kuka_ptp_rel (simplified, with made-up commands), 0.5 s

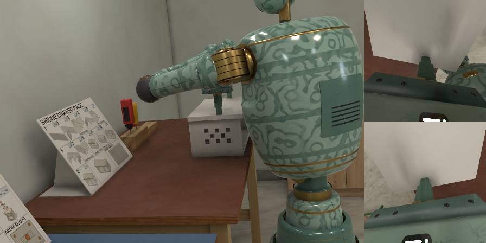R joints 84 14 -57 66 115 -138 -43, 601 -120 978, 2 1 -100, 67 74 2, 0. L joints 84 34 -71 132 136 -134 103, 345 115 977, 1 0 -100, -68 -74 -1, 0. Torso joints 292. Base. Camera -1016 1014 1297, 86 -47 -21, -49 -86 -11

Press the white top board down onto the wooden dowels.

R: PTP_REL {A1 0.12, A2 0.06, A3 -0.13, A4 0.10, A5 0.17, A6 -0.01, A7 0.12}
R: GRIP(0.1)
L: PTP_REL {A1 0.54, A2 0.05, A3 -0.12, A4 0.06, A5 0.29, A6 0.27, A7 -0.02}
L: GRIP(1.2)
